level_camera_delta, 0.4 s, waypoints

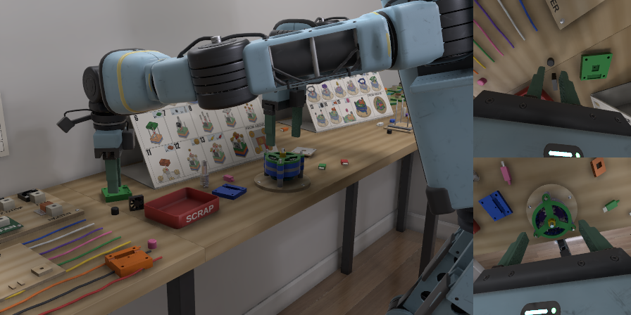R 110 313 1149, 0 100 0, 66 0 75, 90. L -251 365 971, 0 100 0, -8 0 100, 27. Base. Camera 429, 0 30 95, 100 0 0

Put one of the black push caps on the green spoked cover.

R500500500 L497539496501455500500 B500500500
